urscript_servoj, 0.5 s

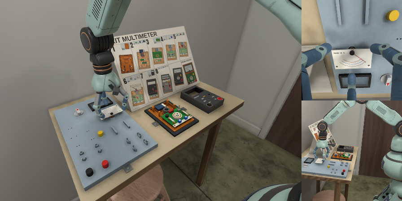R joints -15 46 85 -3 43 -48, 542 151 41, 0 0 -100, 42 91 0, 80, tips 0 -50 147, 41 23 147, -40 23 147. Torso joints 290. Camera 33 255 399, 73 -40 -55, -49 -87 -1
servoj([-0.2632, 0.7995, 1.4780, -0.0500, 0.7474, -0.8351])
rq_move(111)
set_thumb([0.000, -0.050, 0.147])
set_index([0.041, 0.023, 0.147])
set_middle([-0.040, 0.023, 0.147])
set_torso([0.290])

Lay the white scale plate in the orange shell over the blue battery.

servoj([-0.2646, 0.8202, 1.4555, -0.0516, 0.7509, -0.8757])
rq_move(102)
set_thumb([0.000, -0.051, 0.147])
set_index([0.044, 0.025, 0.147])
set_middle([-0.043, 0.025, 0.147])
